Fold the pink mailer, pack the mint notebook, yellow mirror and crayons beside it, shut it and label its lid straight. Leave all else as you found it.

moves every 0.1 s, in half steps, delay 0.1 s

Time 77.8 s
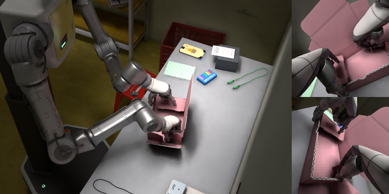C548 R541818481525596489567491573000t518542621i520556621m507550565r489546560e432786442 L531809520510599505401510504061t510501634i515395636m507453577r489456569e462791591

Rt503527488 L511510516502498522500t501494501i501505501
Rt503527488 L511508518502500520500t501489501i501510501m500500498r500500498
Rt503526488 L512506520502500520500t501486501i500513502m500500497r500500497
Rt503526488 L512506522501498518500t501487501i499511501m500500497r500500497
Rt503526488 L512504520500498514500t500492500i498505500m500500497r500500497
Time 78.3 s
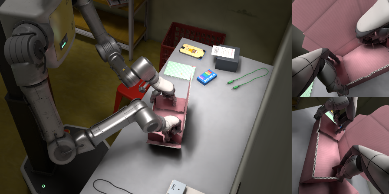C548 R541818481525596489567491573000t518542621i520556621m507550565r489546560e432786442 L532810523494600505400494504054t511498634i519402637m507453575r489456566e465790589

Rt503527488 L509504515t500495500i498500499m500500497r500499497
Rt503527488 L506504509501498506500t500498500i498497499m500500497
Rt503527488 Lt500499500i498496499m500500499r500499500
Rt503526488 Lm500500501r500500502
Rt503526488 L503500506501502504500t499500500i498496500m500500502e513494506
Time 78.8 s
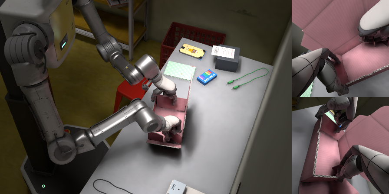C548 R541818481525596489567491573000t518542621i520556622m507550565r489546560e432786442 L532810524490599505401490504053t511497634i519402636m507453572r489455564e465790589

Rt503526488 L500490502502510514500t499502500i497494499m500500504r500501503e533486512
Rt503527488 L494484499504518520500t499506500i497493499m500500506r500501505e551478521
Rt503527488 L489480498503528516500t499505500i498494499m500500506r500501505e559474536
Rt503527488 L489484498502528510500e552476540
Rt503526488 Lr500500502e529486523
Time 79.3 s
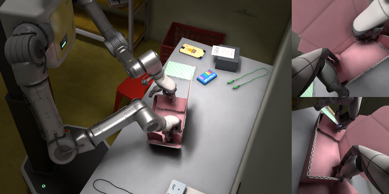C548 R541818482525596489567491573000t518542621i520556622m507550565r489546560e432786442 L529806524481598510405479522064t510504634i516394635m507453580r489456571e477785596

Rt503526488 L500500500499504504500
Rt503527488
Rt503527488
Rt503527488 Li500501500
Rt503526488 L502500502500510500500t501496500i500505500e513492516
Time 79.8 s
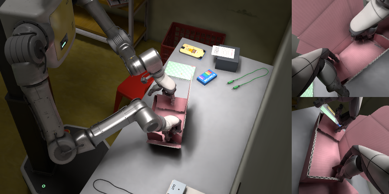C548 R541818482525596489568491573000t518542621i520556622m507550565r489546560e432786442 L528805524480597510405478524065t510504634i516394635m507453580r489456572e478784597

Rt503526488 L501500506500522500500t501493500i500508500e529482539
Rt503527488 L504500509502530500500t502491500i500510500
Rt503527488 L508500509502534500500t502490498i500510497
Rt503527488 L509502506500534502500t502490494i500510493e522482533
Rt503526488 L511502506500534502500t502493494i500505495
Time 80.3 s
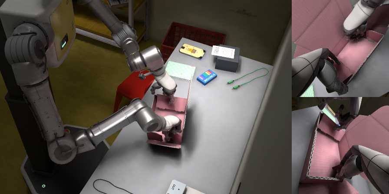C548 R541818482525596489568491573000t518542621i520556622m507550565r489546560e432786442 L529805526484597517415478547042t512490632i516410632m507453580r489456572e484780606

Rt503526488 L511500504500532500500t501496495i500503496
Rt503527488 L511500504500532500500t500496500i500504499r500500499
Rt503527488 L511504504500534498500t500501501i500500499r500501500
Rt503527488 L511504504499534496500t500498500i500502500r500501500
Rt503527488 L509506505497534492500t501492498i501507499m500500498r500500498
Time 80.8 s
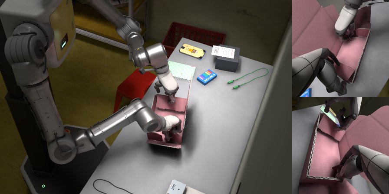C548 R541818482525596489568491573000t518542621i520556622m507550565r489546560e432786442 L532806528491597521433478571036t513486628i516414628m507453580r489457571e489775613

Rt503527488 L509508505494532491500t500500499i500499500m500500499r500500499
Rt503527488 L507510505490528490500m500500501r500500501
Rt503526488 L507510505488520490500t499504499i499496499
Rt503527488 L505510503488516492500i500499499
Rt503527488 L505510503488514492500
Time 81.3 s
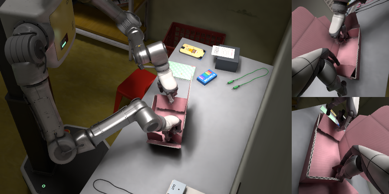C548 R541818482525596489568491573000t518542621i520556621m507550565r489546560e432786442 L534808529505599514450490586036t513485626i516414627m507453580r489457572e487774622

Rt503527488 L504510501486514492500
Rt503527488 L504510501486514492500
Rt503526488 L505510503486514492500
Rt503526488 L505510503486514490500
Rt503527488 L505512503482516489500
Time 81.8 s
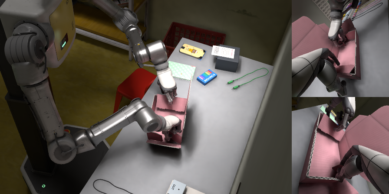C548 R541818482525596489568491573000t518542621i520556621m507550565r489546560e432786442 L535810530514599501461504592036t513485626i516413627m507453580r489457572e483775630

Rt503527488 L505512503478520490500
Rt503527488 L505512507476522490500
Rt503526488 L505512507476522490500
Rt503526488 L507510507478522492500
Rt503527488 L507510505482520493500
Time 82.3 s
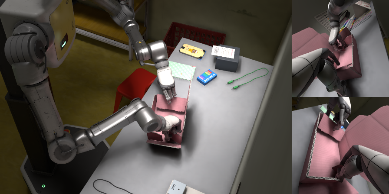C548 R541818482525596489568491573000t518542621i520556621m507550565r489546560e432786442 L536812530521595478481526595036t513485626i516413627m507453580r489457572e479772640

Rt503527488 L506506501489512496500
Rt503527488
Rt503527488 L502502498
Rt503526488
Rt503526488
Rt503527488
Rt503527488 L504502497
Rt503527488 L505504495
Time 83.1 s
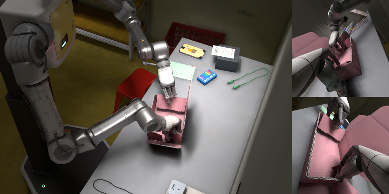C548 R541818482525596489568491573000t518542621i520556621m507550565r489546560e432786442 L536812531522594472486531594036t513485626i516413627m507453580r489457572e481769643

Rt503526488 Lm499500500
Rt503526488 L503504495
Rt503527488
Rt503527488 Lm500500501
Rt503527488 Lt500499499i500501499
Rt503526488 L503504495502502500500t501496496i500505496
Rt503526488 Lt501492496i500508496
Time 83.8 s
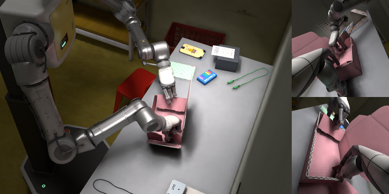C548 R541818482525596489568491573000t518542621i520556621m507550565r489546560e432786442 L537813530522594472487531594033t514483625i517416626m506453579r489457572e481769642

Rt503527488 L503502495502502502500t502491498i500505498
Rt503527488 L503502493502502502500i500504500
Rt503527488 L505502493504504501500t499501502i500501500
Rt503527488 L505502493t499498501i501509497m501499499r500499498
Rt503526488 L505502493502502502500t500487497i503518493m501500497r500500497
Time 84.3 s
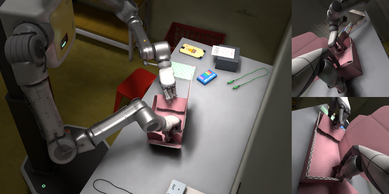C548 R541818482525596489568491573000t518542621i520556622m507550565r489546560e432786442 L537812529521594474489529595022t515477624i517424623m506453579r489457571e484767642

Rt503526488 L503504493504502501500t502476492i505525489r500500497
Rt503527488 L504508497508502501500t500502499i499496502m500500503r500500501
Rt503527488 L502514500513500502500i498491504
R497540494t503527488 L502522500517500503500t499509501i497490504r500500502
R497532496500500502500t503526488 L502524500517500503500t499504501i498495502
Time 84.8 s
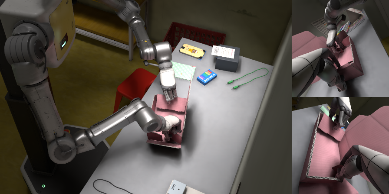C548 R541818482525596489568491573000t518542621i520556622m507550565r489546560e432786442 L538813529520596481490522597020t516474622i517423624m507453576r489457571e487766639

R498522498t503526488 L502528500517500503500t500501500i500501500m499499504
R500512498t503526488 L500532502517500503500t500499500m499499505
R500502500t503526487 L501532504513500504500
R502492500500500500500t503526487 Li500503499m500500509
R502490502t503526487i504479485 Lm500500511
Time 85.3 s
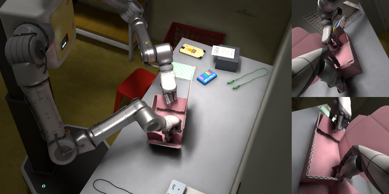C548 R541817481524596489568492573000t518543622i520557623m507549567r489546560e433785442 L538814528519598490490512599021t516475622i517422624m506453570r489457571e490766636

R500494502t503525487 Li500504499m500500512
Rt503525487 Lm500500513
R498500502500500498500t503525487 Lm500500514
Rt503525487 Li501505499m500499515
Rt503525487 Lm500499516
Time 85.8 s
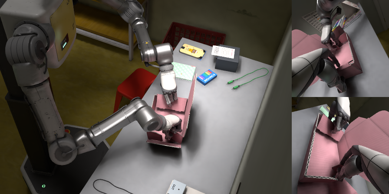C548 R541816481525596489568491573000t519544622i520557623m507549567r489546560e432785441 L538814528519598490490512599020t516475622i517422624m507454571r489457571e490766637

Rt503525486 Lt500499500i500503499m500498517
Rt503525486 Lt501496500i500501500m499498511
Rt503525487 L499528506t501495500m499498509
Rt503525487 L499526508500498502500t501495500m499498508
Rt503525487 Lt501495500i500501500
Rt503525487 Lt501495500
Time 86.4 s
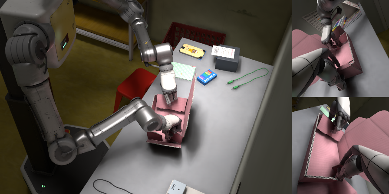C548 R541816481525596489568491573000t519544622i520557623m507549567r489546560e432785441 L538814529520598490490512599015t516469622i517422624m506453571r489457571e489766637

Rt503525487 L501524506500500502500t500498499i500503499
Rt503525486 L501520508496500503500t500496498i501506498m500500507r500500499
Rt503525486 L500516512490500502500t500495498m500500506r500500498
R500500502500500500500t503525487 L500514514488500500500t500495499i501506499
Rt503525487 L501512516488498500500m500500505r500499498
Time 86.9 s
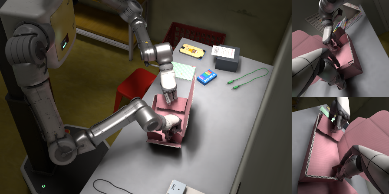C548 R541816481525596489568491573000t519544622i520557623m507549567r489546560e432786442 L538814529520597484491518598013t517467622i517424623m507452573r489457569e488766639

Rt503525487 L501510518488498502500t500496499
Rt503525487 L501506516488500502500t500495499i500505499m500501503
Rt503525487 L500508512490500502500t500496499
Rt503525487i504478484 L499508508t500497499i501506498
Rt503525487 Lt500498499
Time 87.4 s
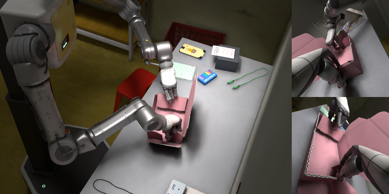C548 R541816482525596489567491573000t519544622i520557623m507549567r489546560e432785441 L538813530520595477490526596010t517464622i517424624m507452575r489456568e485766643

Rt503525487 L499508506500498500500
Rt503525487 Lt500499500
Rt503525487 Lt499499500
Rt503525487 Lt499499500
Rt503525487 Lt499499500
Rt503525487 Lt499498500
Rt503525487 Lt499498499
Rt503525487 Lt499499499
Rt503525487 Lt499499499
Rt503525487 Lt499499500
Rt503525487 Lt499499500
Rt503525487 Lt499499500
Rt503525487 Lt499499500
Rt503525487 Lt499499500
Rt503525487 Lt499499499
Rt503525487 Lt499499499
Rt503525487 Lt499499500
Rt503525487 Lt499499500
Rt503525487 Lt499499500
Rt503525487 Lt499499500
Rt503525487 Lt499499500
Rt503525487 Lt499499499
Rt503525487 Lt499499499
Rt503525487 Lt499499500
Rt503525487 Lt499499500
Rt503525487 Lt499499500
Rt503525487 Lt499499500
Rt503525487 Lt499499500
Rt503525487 Lt499499499
Rt503525487 Lt499499499
Rt503525487 Lt499499500
Rt503525487 Lt499499500
Rt503525487 Lt499499500
Rt503525487 Lt499499500
Rt503525487 Lt499499500
Rt503525487 Lt499499500
Rt503525487 Lt499499499
Rt503525487 Lt499499499
Rt503525487 Lt499499500
Rt503525487 Lt499499500
Rt503525487 Lt499499500
Rt503525487 Lt499499500i501506498
Rt503525487 Lt499499500
Rt503525487 Lt499499500
Rt503525487 Lt499499499
Rt503525487 Lt499499499
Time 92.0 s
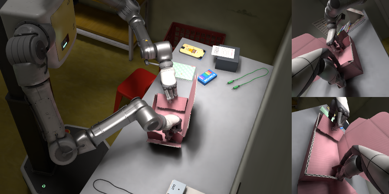C548 R541816482525596489567491573000t519544622i520557623m507549567r489546560e432785441 L538813530520595476490526596010t517464622i518425623m507452575r489456568e485766643

Rt503525487 Lt499499500
Rt503525487 Lt499499500
Rt503525487 L499508506498500500500t499499500
Rt503525487 L499508506496500501500t499499500
Rt503525487 L499508506496500501500t499499500
Rt503525487 L499508506494500501500t499499500
Rt503525487 L499508506494500499500t499499500
Rt503525487 L499508506494500499500t499498500
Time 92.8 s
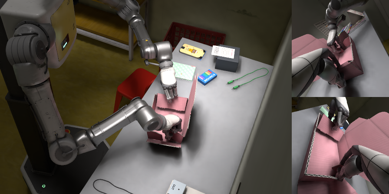C548 R541816482525596489567491573000t519544622i520557623m507549567r489546560e432785441 L538813530520594472490530595009t517464622i518425623m507452575r489456568e484766644

Rt503525487 L499508506494498501500t499499500
Rt503524487 L497508507494498501500t499499499
Rt503524487 Lt499499499
Rt503525487 Lt499499500
Rt503525488 Lt499499500
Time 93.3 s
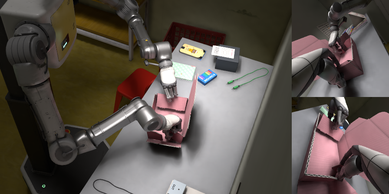C548 R541816482525596489567491573000t519544622i520557623m507549567r489546560e432785441 L538813531521592468490534593009t517464622i518425623m507452576r489456568e483766645

Rt503525487 Lt499499500
Rt503524487 Lt499499500
Rt503524487 Lt499499500
Rt503524487 Lt499499500
Rt503524487 Lt499499499
Rt503524487 Lt499499499
Rt503524487 Lt499499500
Rt503524487 Lt499499500
Rt503524487 Lt499499500
Rt503524487 Lt499499500
Rt503524487 Lt499499500
Rt503524487 Lt499499500
Rt503524487 Lt499499499
Rt503524487i505477483 Lt499499499
Rt503524487 Lt499499500
Rt503524488i505478484 Lt499499500
Rt503525488 Lt499499500
Rt503525488 Lt499499500
Rt503524487 Lt499499500
Rt503524487 Lt499499500
Rt503524487 Lt499499499
Rt503524487 Lt499499499
Rt503524487 Lt499499500
Rt503524487 Lt499499500
Rt503524487 Lt499499500
Rt503524487 Lt499499500
Rt503524487 Lt499499500
Rt503524487 Lt499499500
Rt503524487 Lt499499499
Rt503524487 Lt499499499
Rt503524487 Lt499499500
Rt503524487 Lt499499500
Rt503524487 Lt499499500
Rt503524487 Lt499499500
Rt502524487i505477483 Lt499499500
Rt502524487 Lt499499500
Rt503524487 Lt499499499
Rt503524488 Lt499499499
Rt503524488 Lt499499499
Rt503524488 Lt499499500
Rt503524488 Lt499499500
Rt503524488 Lt499499500
Rt503524488 Lt499499500
Rt503524488 Lt499499500
Rt503524488 Lt499499500
Rt503524488 Lt499499500
Rt503524488 L499508504498500500500t499499500
Rt503524488 L499508504494500499500t499499500
Rt503524488 L499508504492500499500t499499499
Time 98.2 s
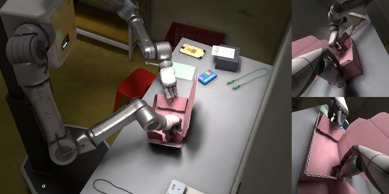C548 R541816482525596489567491573000t519544622i520557623m507549567r489546560e432785441 L538813531521592466491536593009t517464622i518426623m507452576r489456568e482766645

Rt503524488 L499508504490500500500t499498499i500505499
Rt503524488 L499508504490500500500t499498499
Rt503524488 L499508504492498499500t499498500
Rt503524488 L498508502492498499500t499498500
Rt503524488 L498508502492500499500t499498500
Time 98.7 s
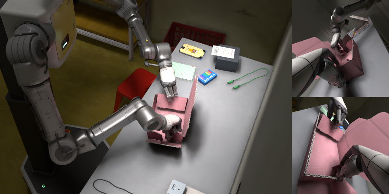C548 R541816482525596489567491573000t519544622i520557623m507549567r489546560e432785441 L538813531522588459491544589010t517465622i518426623m507452576r489456568e481766647

Rt502524488 L498508502494500499500t499498499
Rt502524488 Lt499498499
Rt502524488 Lt499497499
Rt502524488 Lt500497499
Rt502524488 Lt500495499i501506498r500500499
Rt502524488 Lt500495499m500501500
Rt502524488 Lt500495499
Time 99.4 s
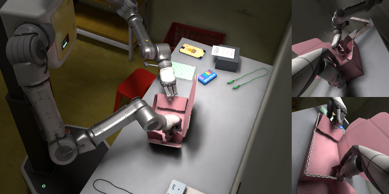C548 R541816482525596489567491573000t519544622i520557623m507549567r489546560e432785441 L538813531523587456491547588010t517465622i518426623m507452576r489456567e481765648

Rt502524488 Lt500496499
Rt502524488
Rt502524488
Rt502524488
Rt502524488
Rt502524488
Rt502524488
Rt502524488
Rt502524488
Rt502524488
Rt502524488
Rt502524488
Rt502524488
Rt502524488
Rt502524488
Rt502524488
Rt502524488
Rt502524488
Rt502524488
Rt502524488
Rt502524488
Rt502524488
Rt502524488
Rt502524488
Rt502524488i505477482
Rt502524488
Rt502524488
Rt502524488
Rt502524488
Rt502524488
Rt502524488
Rt502524488
Rt502524488
Rt502524488
Rt502524488
Rt502524488
Rt502524488
Rt502524488
Rt502524488
Rt502524488
Rt502524488
Rt502524488 Lt500496500
Rt502524488 L498506500498500502500t500496500
Rt502524488 Lt500496500
Rt502524488 L498504500498500500500t500496499i501507498
Rt502524488
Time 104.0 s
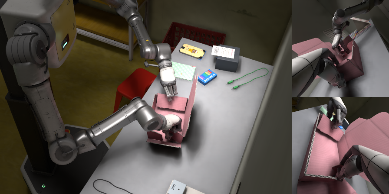C548 R541816482525596489567491573000t519544622i520557623m507549567r489546560e432785441 L539813531522587455491547588009t517465622i518426623m507453576r489456567e482765648

Rt502524488 L498502500496498501500
Rt502524488
Rt502524488 L498500500498500498500
Rt502524488 L498500500498500498500
Rt502524488
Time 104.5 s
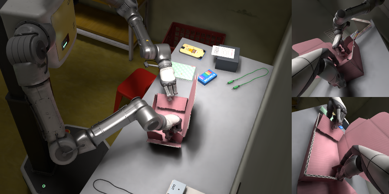C548 R541816482525596489567491573000t519544622i520557623m507549567r489546560e432785441 L539813531522586454491549587009t517465622i518426624m507453576r489456567e482764649

Rt502524488
Rt502524488 Lt500495498i501507497m500500499
Rt502524488 Lt500493498i501509497r500500499
Rt502524488 Lt500492498i501510496
Rt502524488 Lt500492498i501511496
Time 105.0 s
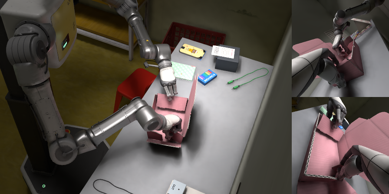C548 R541816482525596489567491573000t519544622i520557623m507549567r489546560e432785441 L539813531523586453491550586008t517464622i518426623m507453575r489456566e481764649

Rt502524488 L500500498502500502500t500491498m500500499r500500499
Rt502524488 L503500495514502501500t500490497i502512495
Rt502524488 L509502492527504501500t500489497i502513495
Rt502524488 L513504492533504502500t500489496m500499499
Rt502524488 L513508492533504504500t501487496i502513496r500500499
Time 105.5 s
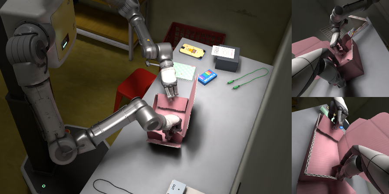C548 R541816481525596488568491573000t519544622i520557623m507549567r489546560e432785441 L540813530520592467493535593007t517464622i518428622m507453573r489456566e486764645

Rt502524488 L509510496531502505500t501486495i502513496m500500499
Rt502524488 L506514499529500503500t501485495r500499499
Rt502524488 L504518499529498501500t501485494i502514496
Rt502524488 L503520504525498502500t501484494m500500499r500499499
Rt501524488 L503520506517498503500t502484493
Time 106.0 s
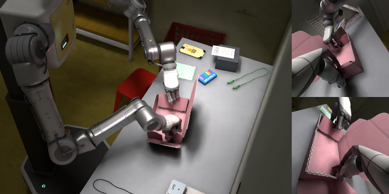C548 R541816481525596489568491573000t519544622i520557623m507549567r489546560e432785442 L541814530519598489494512599006t517464622i519430620m507453572r489455564e493761638

Rt501524488 Lt502483493i502514497r500500499
Rt501524488 Lt502482493i502515497
Rt501524488 Lt502481492m500499499r500500499
Rt501524488 L501520506t502481492i502516496
Rt501524488 Lt502480492i502517496
Rt501524488 Lt502479491m500500499r500500499
Rt501524488 L501520504t502478491i502518496
Rt501524488 L500520502t502478490i502519495
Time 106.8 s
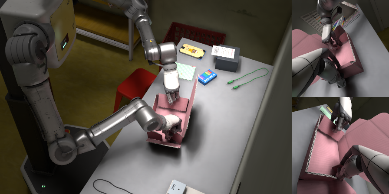C548 R541816481525596489568491573000t519544622i520557623m507549567r489546560e432785442 L541814530518598491494510599007t517464622i519430619m507452570r489455562e494761637

Rt501524488 L500520500t503477490i503519495m500500499r500499499
Rt501524488 L500518500t502476489i503519494
Rt501524488 L500518498t503475489i504520494m500500499
Rt501524488 L499518496t503474488
Rt501524488 Lt503474489m500500499r500500499
Rt501524488 Lt503474489i499520492
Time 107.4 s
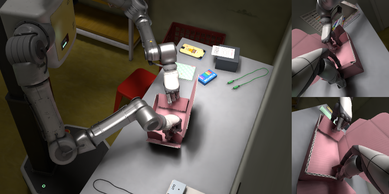C548 R541816482525596488568491573000t519544622i520557623m507549567r489546560e432785442 L541814529518598492493509599007t517465622i524432620m507452569r489454561e494761636

Rt501524488 Lt503474489
Rt501524488 Lt503473489
Rt501524488 Lt503473489
Rt501524488 Lt503472489
Rt501524488 Lt502481494i502513496
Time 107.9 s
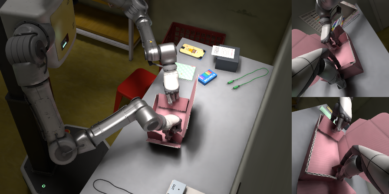C548 R541816481525596489568491573000t519544622i520557623m507549567r489546560e432785442 L541814529518598492495509599008t517466622i519432620m507452568r489454560e495761636

Rt501524488 L502512498500498500500t500496499i500503499
Rt501524488 L502508498t500501500i499500500
Rt501524488 L501504496i500499500
Rt501524488 L502500498498500500500t500500501i500499501
Rt501524488 L498496502490500500500t500499500i500499501
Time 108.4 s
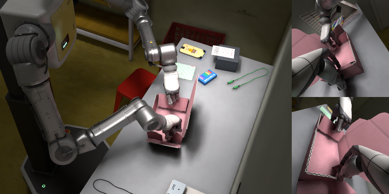C548 R541816481525596489568491573000t519544622i520557623m507549567r489546560e432786442 L541814528518598492495509599012t516470622i519430620m507452568r489454560e495761636

R498500500t501524488 L495496509482498499500t500502500i500496501
Rt501524488 L494498511477498498500t500502499i500496500
Rt501524488 L494500511475500498500
Rt501524488 L494500511475500498500
Rt501524488 L496500511477498498500i499502499
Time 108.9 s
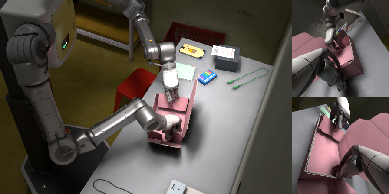C548 R541816482525596489568491573000t519544622i520557623m507549567r489546560e432786441 L540814530519595474494528596018t516472622i519423621m507452568r489454560e489762643

Rt501524488 L496500511477498498500
Rt501524488 L496502511480500500500i500504499
Rt501524488 L497506507488500500500i501505499
Rt501524488 L498510502i501506498
Rt501524488 L498514502i501507498
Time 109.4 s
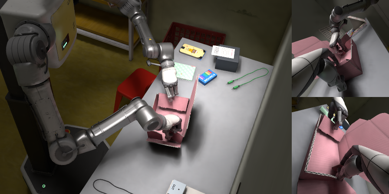C548 R541816482525596489568491573000t519544622i520557623m507549567r489546560e432785441 L540814531520590461494540591018t516472622i518424621m507451567r489454560e486762647

Rt501524488 L498520502
Rt501524488 L496524503i501507498
Rt501524488 L497526505
Rt501524488 L497526505500500502500i501507498
Rt501524488
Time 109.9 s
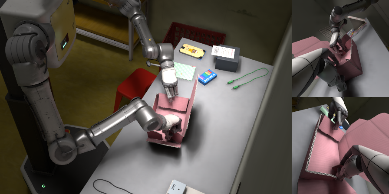C548 R541816482525596489567491573000t519544622i520557623m507549567r489546560e432785442 L540814531521590461495541591018t516472622i518425621m507450566r489454560e486762647

Rt501524488 L497526505i501507498m500502502
Rt501524488
Rt501524488 Li501507498m500502503
Rt501524488 Li501508498m500503503
Rt501524488
Rt501524488 L496528501m500503503
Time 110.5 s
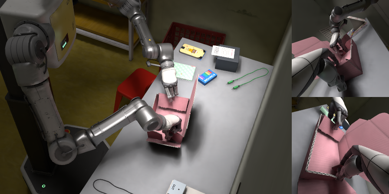C548 R541816482525596489567491573000t519544622i520557623m507549567r489546560e433785442 L540814531521589460495541591017t516472622i518426621m507451567r489454560e486762647

Rt501524488 L496528499i502508497m500503504
Rt501524488 L495530497
Rt501524488 L495532495
Rt501524488 L495532495
Rt501524488 L495532495
